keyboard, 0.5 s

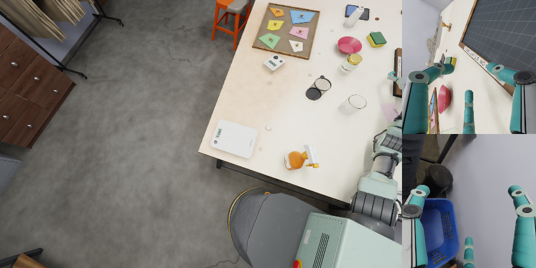R 481 750 -661, 79 51 34, 53 -29 -80, 142, tips 0 -82 147, 71 41 147, -71 41 147. L 1021 804 613, 40 41 82, 64 52 -57, 65, tips 0 44 146, 33 -19 146, -34 -19 146. Base. Camera 1625, -7 94 34, 100 8 0

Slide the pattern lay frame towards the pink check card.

L> d4 f17 s3 i1 j1 z9
